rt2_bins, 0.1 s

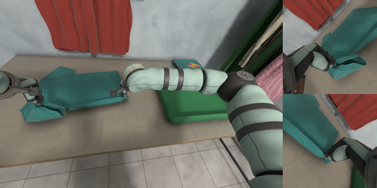R 644 -127 765, 0 0 -100, 100 0 0, 0, tips 11 34 105, 18 42 106, 4 43 105. L 617 171 831, 0 0 -100, -100 0 0, 0, tips 12 -30 103, 18 -38 104, 4 -35 104. Base. Head -21 24. Camera 281 -32 1160, 63 -32 -70, -32 -94 13

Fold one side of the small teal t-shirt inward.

0 131 128 129 128 128 128 255 128 128 128 128 128 128 128 128 128 136 128 130 128 128 128 255 128 128 128 128 128 128 128 128 128 128 128 128 128 128
